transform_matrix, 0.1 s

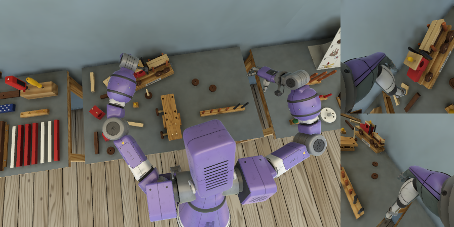R 509 -382 236, 0 0 -100, 88 48 0, 96, tips 15 -12 123, 21 106 124, 4 106 125, -13 107 122. L 691 295 229, -11 34 -93, -99 5 13, 38, tips 15 -11 124, 15 -83 125, 6 -43 74, -10 -40 66. Base. Camera 169 129 1181, 24 -3 -97, -15 -99 0
right matrix: -0.482 0.876 0.003 0.509 0.876 0.482 0.003 -0.382 0.001 0.004 -1.000 0.236; gripper: 0.096; thumb: 0.015 -0.012 0.123; index: 0.021 0.106 0.124; middle: 0.004 0.106 0.125; ring: -0.013 0.107 0.122
left matrix: -0.096 -0.989 -0.109 0.691 -0.937 0.053 0.345 0.295 -0.335 0.135 -0.932 0.229; gripper: 0.038; thumb: 0.015 -0.011 0.124; index: 0.015 -0.083 0.125; middle: 0.006 -0.043 0.074; ring: -0.010 -0.040 0.066
base: 0.000 0.000 0.000

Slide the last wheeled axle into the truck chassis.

left matrix: -0.085 -0.991 -0.104 0.687 -0.957 0.053 0.284 0.293 -0.276 0.123 -0.953 0.226; gripper: 0.041; thumb: 0.014 -0.008 0.124; index: 0.015 -0.086 0.125; middle: 0.007 -0.043 0.074
